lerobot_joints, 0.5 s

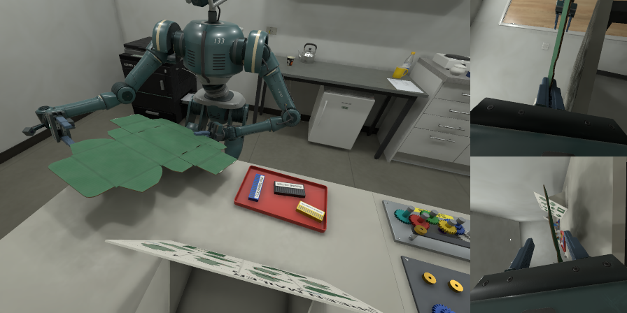R joints 43 24 22 42 92 -97 -10, 596 -332 937, 42 91 3, 17 -5 -98, 60. L joints 13 41 -82 109 -111 -55 35, 336 31 855, 77 -55 32, 31 -11 -94, 3. Torso joints 369. Base. Camera 1065 364 1387, -76 -16 -63, -25 97 6
{"right_j1.pos": 43.3, "right_j2.pos": 23.8, "right_j3.pos": 22.1, "right_j4.pos": 41.6, "right_j5.pos": 92.2, "right_j6.pos": -97.4, "right_j7.pos": -10.2, "right_grip.pos": 55, "left_j1.pos": 12.7, "left_j2.pos": 40.7, "left_j3.pos": -81.7, "left_j4.pos": 109.2, "left_j5.pos": -110.9, "left_j6.pos": -55.2, "left_j7.pos": 34.9, "left_grip.pos": 2, "t1.pos": 369.5, "forward.pos": 0.0, "left.pos": 0.0, "turn_left.pos": 0.0}

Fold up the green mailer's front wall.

{"right_j1.pos": 44.1, "right_j2.pos": 14.9, "right_j3.pos": 18.8, "right_j4.pos": 44.8, "right_j5.pos": 88.6, "right_j6.pos": -89.1, "right_j7.pos": -9.4, "right_grip.pos": 55, "left_j1.pos": 12.8, "left_j2.pos": 40.6, "left_j3.pos": -81.7, "left_j4.pos": 109.0, "left_j5.pos": -111.3, "left_j6.pos": -55.5, "left_j7.pos": 35.2, "left_grip.pos": 0, "t1.pos": 369.5, "forward.pos": -0.1, "left.pos": 0.0, "turn_left.pos": 0.0}
